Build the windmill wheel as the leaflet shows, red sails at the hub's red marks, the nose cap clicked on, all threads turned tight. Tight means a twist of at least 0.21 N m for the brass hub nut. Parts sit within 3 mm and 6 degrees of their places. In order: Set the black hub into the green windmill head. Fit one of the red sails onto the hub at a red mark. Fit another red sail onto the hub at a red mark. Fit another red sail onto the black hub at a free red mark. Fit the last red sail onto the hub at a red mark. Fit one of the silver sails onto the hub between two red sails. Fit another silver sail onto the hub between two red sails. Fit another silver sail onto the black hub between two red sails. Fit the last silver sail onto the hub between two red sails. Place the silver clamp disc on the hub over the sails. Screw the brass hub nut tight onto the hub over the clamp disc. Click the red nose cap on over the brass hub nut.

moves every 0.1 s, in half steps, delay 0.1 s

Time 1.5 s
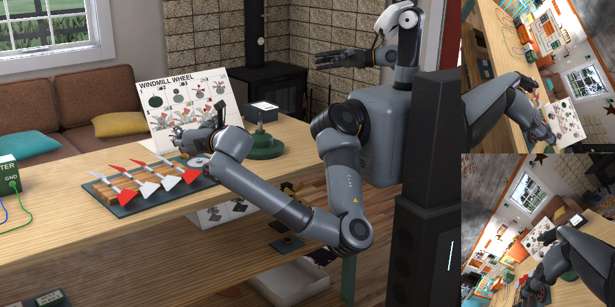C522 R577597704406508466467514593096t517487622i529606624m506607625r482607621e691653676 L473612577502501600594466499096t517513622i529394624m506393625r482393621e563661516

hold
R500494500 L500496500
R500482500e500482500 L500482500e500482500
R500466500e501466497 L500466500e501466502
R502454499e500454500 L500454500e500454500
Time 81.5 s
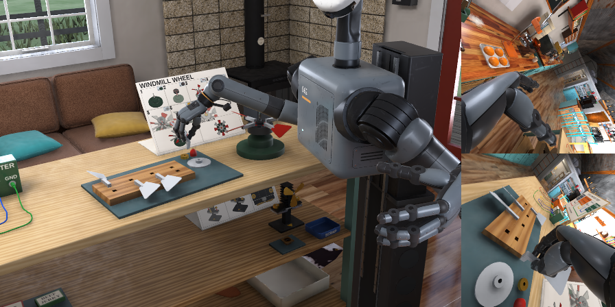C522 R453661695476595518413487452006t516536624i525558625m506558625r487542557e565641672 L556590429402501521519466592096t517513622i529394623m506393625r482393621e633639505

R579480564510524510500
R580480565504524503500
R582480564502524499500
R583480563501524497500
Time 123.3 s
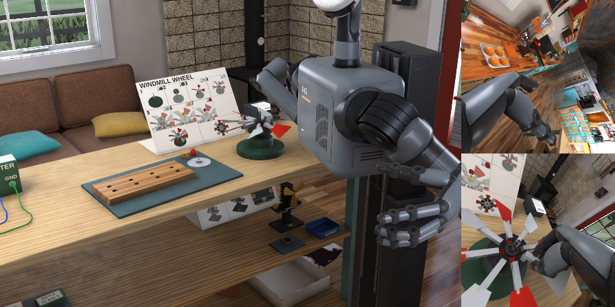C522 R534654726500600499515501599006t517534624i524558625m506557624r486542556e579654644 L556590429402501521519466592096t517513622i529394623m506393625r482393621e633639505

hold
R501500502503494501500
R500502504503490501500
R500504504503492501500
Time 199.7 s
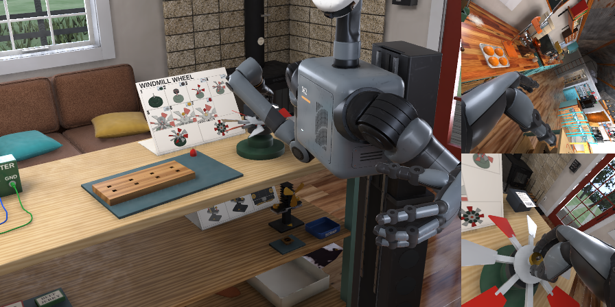C522 R519653729499600500552501585025t515526623i525568624m506568624r486542556e556657652 L555590429402501521519466592096t517513622i529394624m506393625r482393621e633639505

R501502502499470498500t500501500i500500499m500502500
R499502498500430500500t500499499i500502500m500504500 L502500499
R501500497500404500500t501495500i501506501m500504500r500499503
R504498500500398500500t502494500i501507501r500499505 L502500499
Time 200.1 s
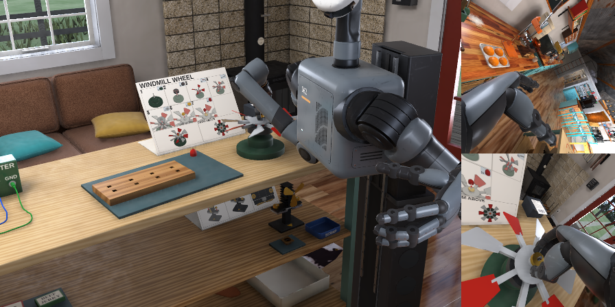C522 R519654729500600499520501598029t514525623i526569624m506571625r486542556e561657650 L556590429402501521519466592096t517513622i529394624m506393625r482393621e633639505

R504498500501398502500i500504501r500500506
R502498499501398502500i500501500r500499506
R500498500501396502500i500499500r500499505
R501498502499398503500t501501501i500498500m500498500r500499504
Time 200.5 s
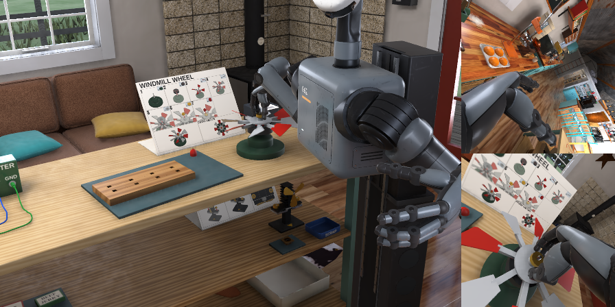C522 R520654729501600499447501585038t516520623i526574625m506573625r487541564e576654648 L556590429402501521519466592096t517513622i529394624m506393625r482393621e633639505

R501498502499398503500t501502500i500499500
R503498501499398503500t501510499i500496500m500495499r500500499
R501496502500428504500t500503500i500497500m500498500r500500501
R498496501500470504500t500507499i500496499m500496499r500500499
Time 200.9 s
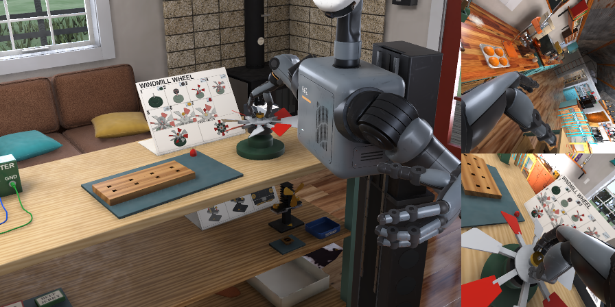C522 R521654729500600499404501528030t517525623i526572625m506570624r487541566e585645656 L556590429402501521519467592096t517513622i529394624m506393625r482393621e633639505

Rt500497501i500499500m500501500r500500501
Rt500499500i500499500m500499500
Rt501500500
Rt501515497i499493499m500492498r500500498
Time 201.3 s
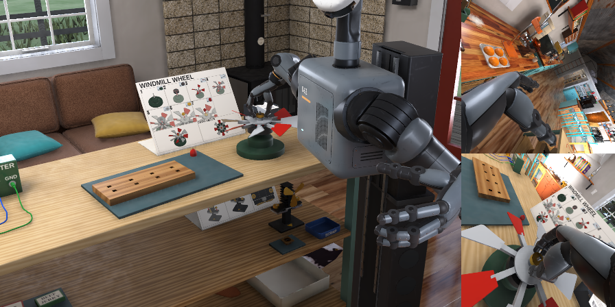C522 R520654729499600499402499521029t517524623i526570625m506570624r487540566e585644658 L556590428402501521519466592096t517513622i529394623m506393625r482393621e633639505

Rt502526491i499487496m500487495r500500497
Rt502526491i499487496m500487495
R500498500500514500500t503527490i499487496m500486495r500500497
R500498500500536500500r500500497
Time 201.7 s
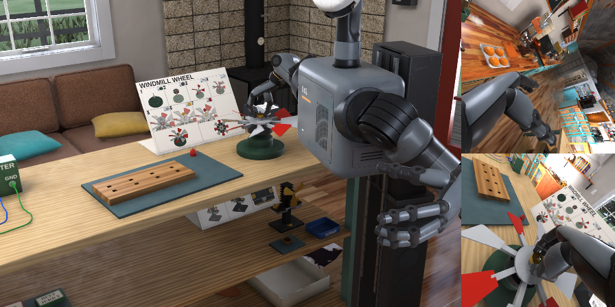C522 R520654729499600499403499523022t517529623i525567624m506567624r487541564e585644658 L556590429402501521519466592096t517513622i529394624m506393625r482393621e633639505

R498498501502550499500t504528489i499486496m500485494
R498500501502552499500t506530488i499485495m500484493r500500497e489524472
R498500501500552500500m500485494
R497500499500552500500r500501497
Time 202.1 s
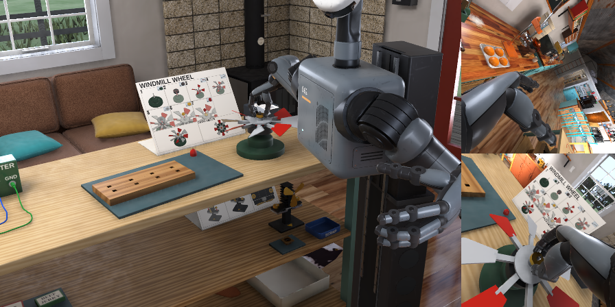C522 R520654729499600500417500555021t513529623i525567624m506566624r487541560e584648653 L556590429402501521519466592096t517513622i529394624m506393625r482393621e633639505

R498498501500538500500t510530488
hold
R500500500t514531488i499487496r500501498
R500500500500502500500
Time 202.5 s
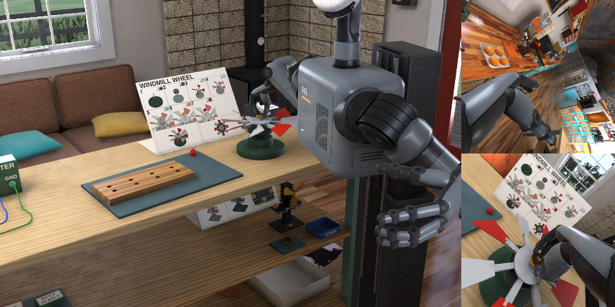C522 R520654729499600499430500571021t510529622i525566623m506566624r487542558e582650650 L556590429402501521519466592096t517513622i529394623m506393625r482393621e633639505

Rt515531488r500501499
R500500500500510500500
R499500498499522498500t516531487i499486496
R498500497499520498500
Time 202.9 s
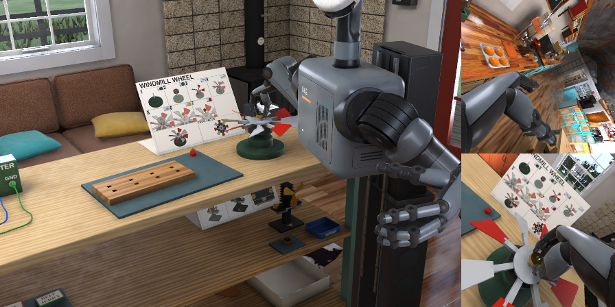C522 R520654730499600500433500574020t512529623i525567624m506564624r486543556e582651649 L556590429402501521519467592096t517513622i529394624m506393625r482393621e633639505

Ri498483495m500489495
hold
hold
R495500496500518500500
R494500497500530500500t515530487
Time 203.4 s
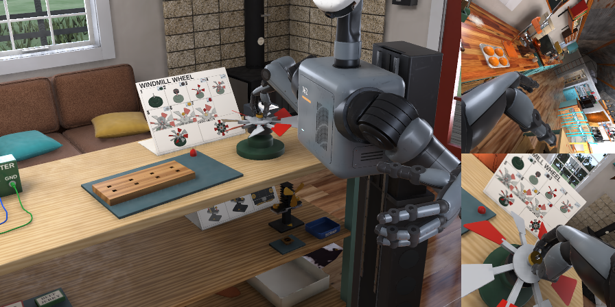C522 R521654730499600500438500578020t513530622i525568624m506563623r486543556e581651649 L556590429402501521519467592096t517513622i529394623m506393625r482393621e633639505

R494500497500524500500
Rt515530487i498481494m500493497
Rm500497499
R484498493 L496502497
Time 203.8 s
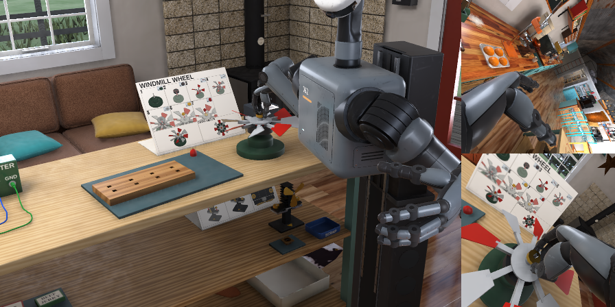C522 R522654730499600500450500587016t516531622i526569624m506558621r486543556e580653648 L556590429402501521519467592096t517513622i529394624m506393625r482393621e633639505

Rt509522492i498485496m500499500
Rt503508498i499495499m500499500
Rt500499500i500501500m500500499
Rt501499500i500501500m500501500
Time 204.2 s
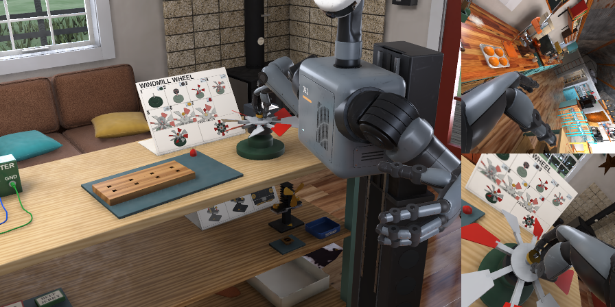C522 R522654730500600500450500587017t516530622i526569625m506558621r486543556e580653648 L557590429402501521519467592096t517513622i529394624m506393625r482393621e633639505

Rt502499500i500502500m500502500
Rt503500500i500502500m500502500
R493500495t502501499i500502500 L495500498
Ri500501500m500499499 L495500498
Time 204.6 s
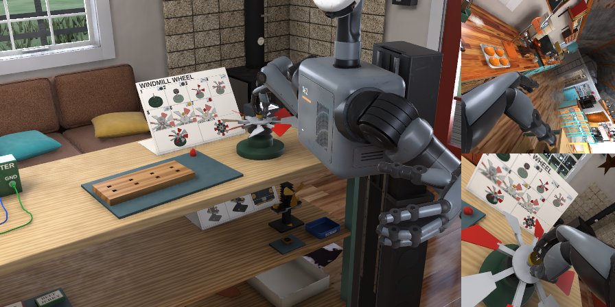C522 R521654730500600500450500587025t515526623i526572625m506563622r486543556e579653648 L557590429402501521519467592096t517513622i529394623m506393625r482393621e633639505

R494500497498492501500t501499499i500501500m500501499
R494500497498462501500t501494501i500502500m500507501r500499505
R496500497500432500500t501497501i500498500m500506501 L497500499
R501500497500416500500i500499500m500505502r500498509
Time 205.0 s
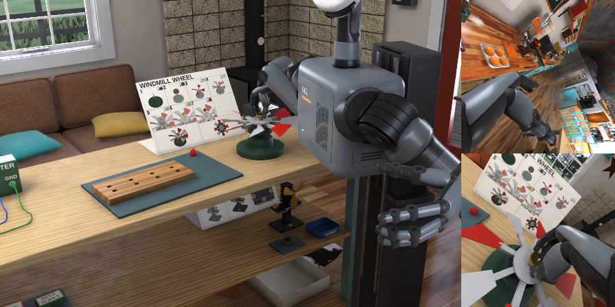C522 R520654729499600499441500580030t517524622i526573625m506567622r487542557e580652649 L556590429402501521519466592096t517513622i529394623m506393625r482393621e633639505

R503500501500418500500t500505499i500497499m500499501r500499506
R504498503501448502500t501511498i500495499m500496500r500500501
R501498502501480502500t500501500i500499500m500501500r500500502 L498500501
R499500498t500503500i500498500m500501500r500499500
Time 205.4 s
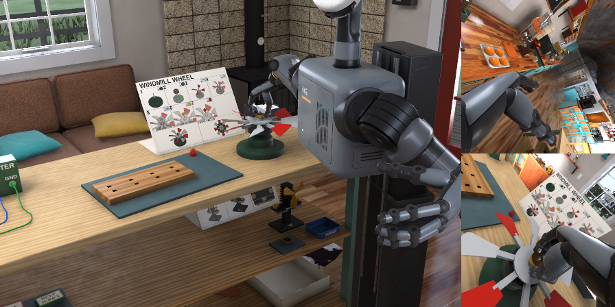C522 R520654729499600500408500540027t517526622i526570624m506569624r487541565e586645655 L556590429402501521519467592096t517513622i529394624m506393625r482393621e633639505

Rt500507499i500495499m500498499r500500498
Rt502519495i499489498m500491498r500500497 L502500499
R497500499498504501500t502520494i499489497m500491497r500500497
R497500499500522500500t502518494r500500497
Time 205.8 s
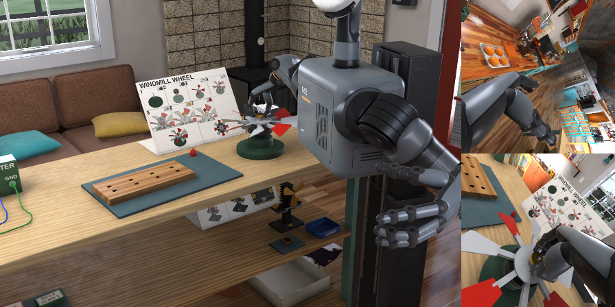C522 R520654729499600500408499538024t517529623i526569624m506568623r487541563e586645655 L556590429402501521519466592096t517513622i529394623m506393625r482393621e633639505

R497500499500540500500t502521493i499487496m500491497e487520477
R497500499500550500500t504523492i499486496r500500497
R497500499499552498500t506526491i499485496m500489497r500500497
R498500501499554498500t508529489i499485496m500488496
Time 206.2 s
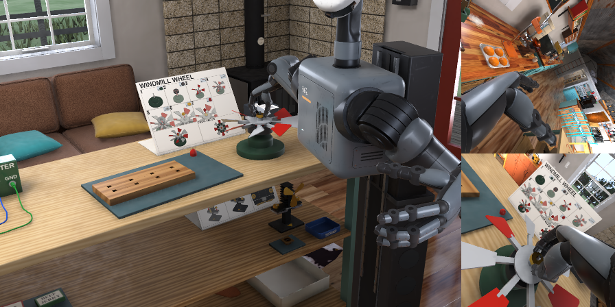C522 R520654729499600499420499560022t513529622i525567624m506567623r487541560e584648651 L556590429402501521519466592096t517513622i529394624m506393625r482393621e633639505

R498500501500550500500t510529488i499485496m500487495r500501498
R499500498500532500500t512530488
Rr500501499
R497500499
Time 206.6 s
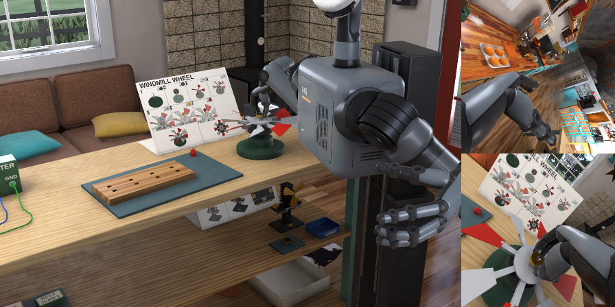C522 R520654729499600499443500582021t510530622i525567624m506567624r487541557e581652648 L556590429402501521519466592096t517513622i529394624m506393625r482393621e633639505

Rt515529488r500501499
R497500499500504500500
R497500499500514500500
R496500497500520500500t515530488i498483495m500489496
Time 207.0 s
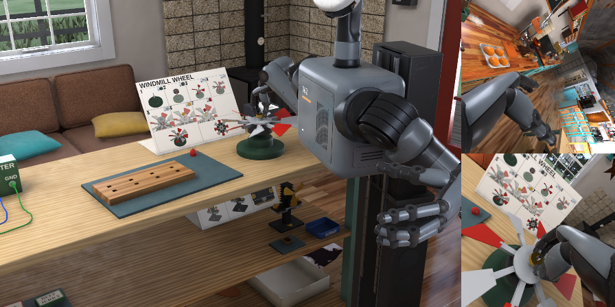C522 R520654729499600499445500583020t511530622i525568624m506565623r486542556e581652648 L556590429402501521519466592096t517513622i529394624m506393625r482393621e633639505

R496500497499516498500
Rt516530488m500490496
hold
Ri498481493m500496498
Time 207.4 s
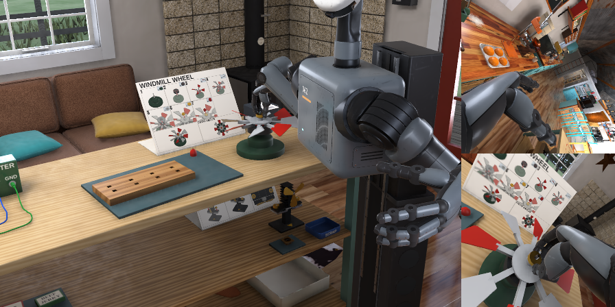C522 R521654730499600499453500588018t513530622i525569625m506560622r486542556e579652648 L556590429402501521519467592096t517513622i529394624m506393625r482393621e633639505

R485500494t510522492i499485495m500498499 L498502497
Rt503507498i499494499m500499500
Rt500499500i500500501m500501500
Rt500499500i500501500m500501500
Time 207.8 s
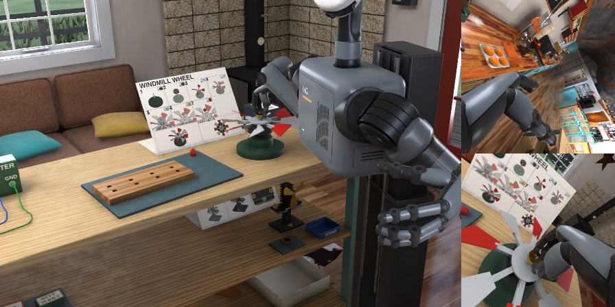C522 R522654730500600499454500589018t514530622i526570625m506560622r486542556e579652648 L556590429402501521519467592096t517513622i529394624m506393625r482393621e633639505

Rt501499500i500502500m500502500
Rt502499500i500502500m500502500
R494500497t503495500i500505500m500505500r500499502 L495500498
Rt504492500i500505499m500510501r500499505
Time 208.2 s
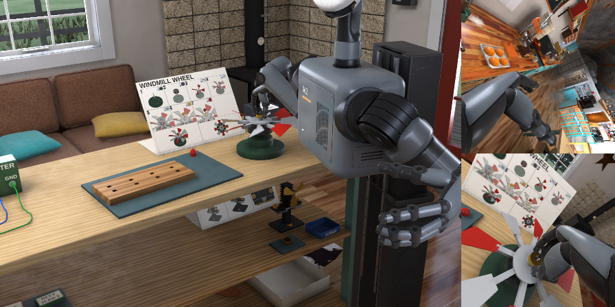C522 R520654729499600499454500589026t513526623i526572625m506564622r486542556e579652648 L556590429402501521519467592096t517513622i529394624m506393625r482393621e633639505

Rt504492501i500502500m500511502r500499505
R499500498t502496501m500510502r500499506
R503498501i500499500m500503501r500499505 L498500501
R505488502m500499500r500499504
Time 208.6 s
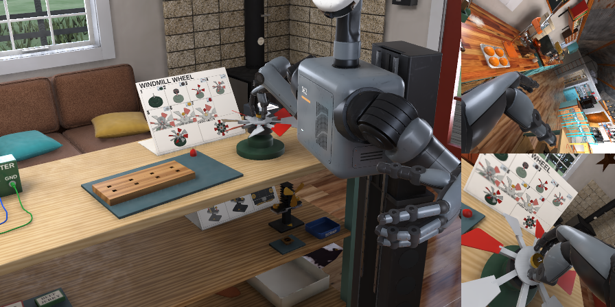C522 R519654729499600499453500588041t517518623i526575625m506576624r487541562e579653648 L556590428402501521519466592096t517513622i529394624m506393625r482393621e633639505

R500472500r500500503
R489456497503500501500
R474450494507498501500
R446468485515494506500
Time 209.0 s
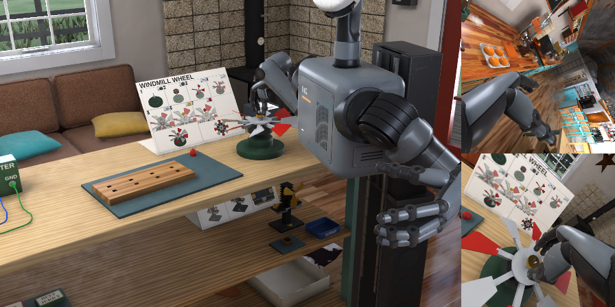C522 R519648729499600500453500588040t517518624i526574625m506575624r487540566e578651651 L556590429402501521519466592096t517513622i529394624m506393625r482393621e633639505

R418494477524490510500t500501500 L502500499
R407516476527490512500m500499500
R407530476527490515500
R409538477521488513500
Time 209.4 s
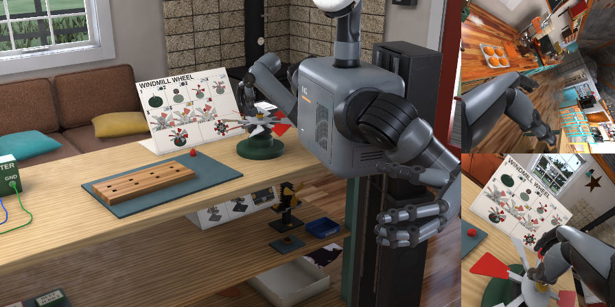C522 R504645726493599515449483584039t517519624i526574625m506575624r487540567e574654649 L556590429402501521519466592096t517513622i529394624m506393625r482393621e633639505

R410540479512488509500
R410540482503488505500
R408542483497488502500e465504515
R409542484488488495500e458496535
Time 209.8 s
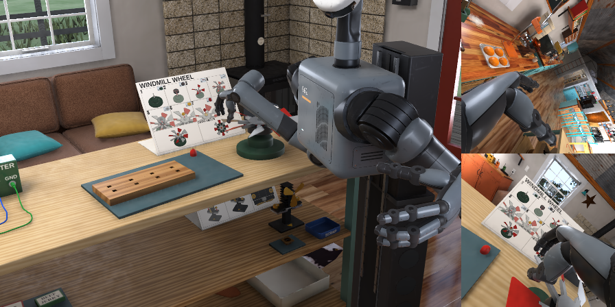C522 R484653721485596524443472577039t517519624i526575625m506574624r487540567e567659643 L556590429402501521519466592096t517513622i529394623m506393625r482393621e633639505

R412544485480488488500e438494544
R414550486477488483500e426490544
R422556488478490480500 L500500500
R441558492482492485500
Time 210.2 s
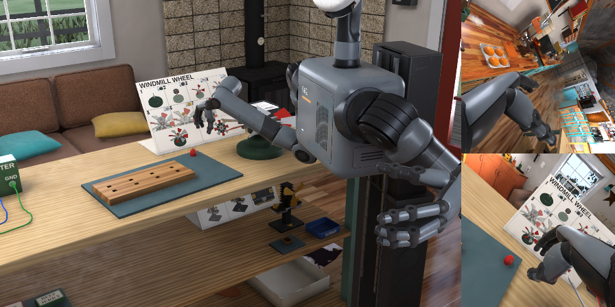C522 R464664717491599510435486575039t517519624i526575625m506574624r487540567e554657652 L556590429402501521519466592096t517513622i529394624m506393625r482393621e633639505

R462556494487494489500
R482544496
R495530498
R500516500
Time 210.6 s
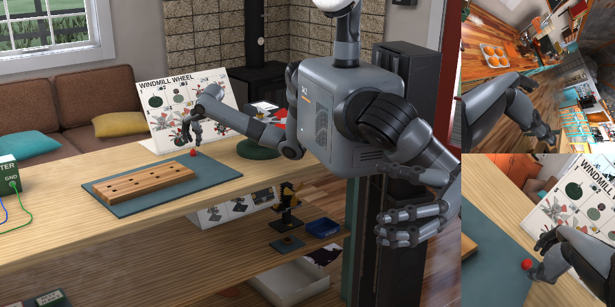C522 R455675716500600500431500572039t517519624i526575625m506574624r487540567e545656655 L556590429402501521519466592096t517513622i529394624m506393625r482393621e633639505

R500508500500500500500
hold
hold
hold
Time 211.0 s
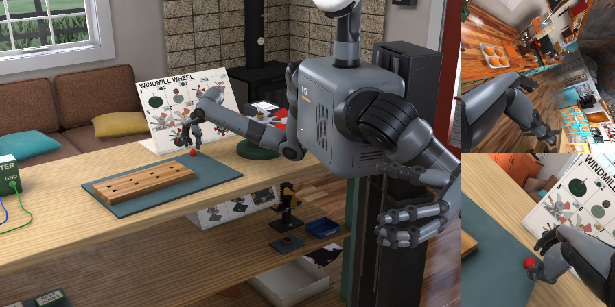C522 R455678716500600500431500572039t517519624i526575625m506574624r487540567e546656654 L556590429402501521519466592096t517513622i529394624m506393625r482393621e633639505

R501510497
R501522497
R500528500
R500528500
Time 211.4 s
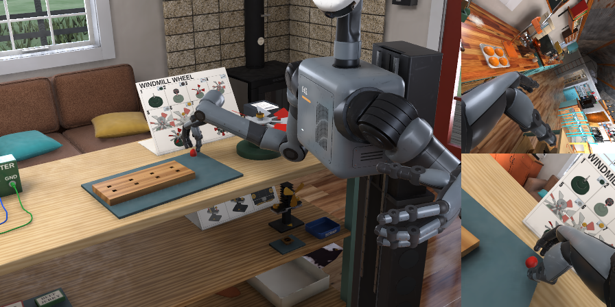C522 R455681715500600500431500572039t517519624i526575625m506574624r487540567e546657653 L556590429402501521519466592096t517513622i529394624m506393625r482393621e633639505

R500526500
R500520500
R500510500
hold
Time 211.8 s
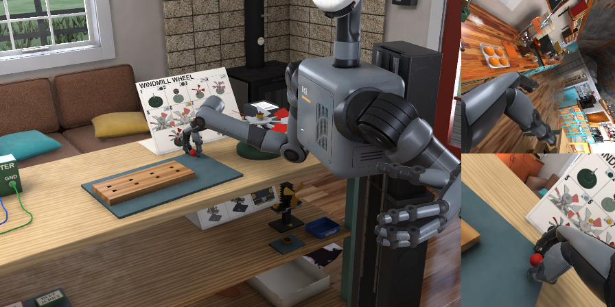C522 R455686715500600500431500572039t517519624i526575625m506574624r487540567e547657652 L556590429402501521519466592096t517513622i529394624m506393625r482393621e633639505

hold
Rt500505500i500495500m500496500
hold
Rt500505500i500495500m500496500
Rt500505500i500495500m500496500
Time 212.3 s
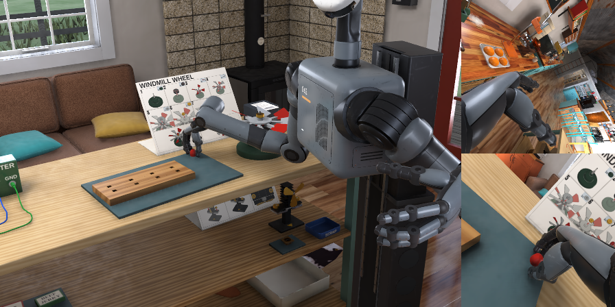C522 R455686715500600500431500572031t517523624i526570625m506571624r487540567e547657652 L556590429402501521519466592096t517513622i529394624m506393625r482393621e633639505

Rt500505500i500495500m500496500
Rt500505500i500495500m500496500
Rt500505500i499495500m500496500
Rt500505500i499495500m500496500
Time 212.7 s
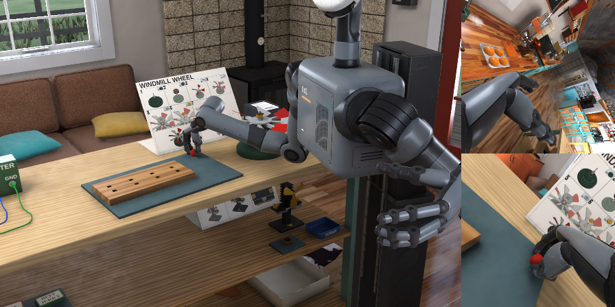C522 R455685715500600500431500572022t517527624i525565625m506566624r487540567e547657652 L556590429402501521519466592096t517513622i529394624m506393625r482393621e633639505

Rt500500499i500500499m500495500
R500502500t500507498i500497499m500498499
Rt501516495i499493497m500495497r500500497
Rt502523493i499489497m500493496
R500492500t502518495i499491498m500493497r500500497
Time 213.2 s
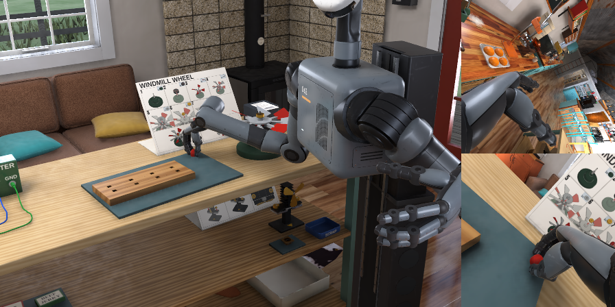C522 R455686715500600500431500572019t517528623i525563624m506564624r487541566e547657652 L556590429402501521519466592096t517513622i529394624m506393625r482393621e633639505

R500478500r500500497
R503458501501500502500r500500497
R509440500503500505500t502517495i499491497r500500497
R522426502510500510500
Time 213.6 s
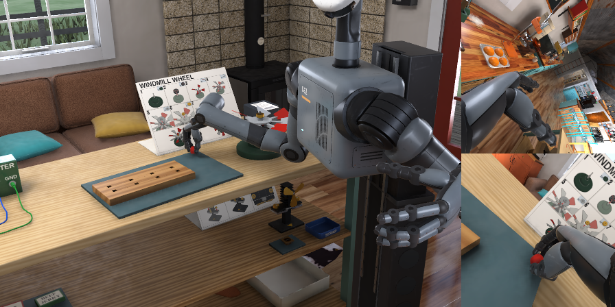C522 R455681715499600500431499572018t517530623i525563625m506564624r487541562e547657653 L556590429402501521519466592096t517513622i529394624m506393625r482393621e633639505

R540418505519500517500t503518494m500492497r500500497
R557418507524500519500t503520494i499490497m500491497
R572428510526500518500t503522492i499489496m500490496r500501497
R584440515521500513500t503523492i499488496
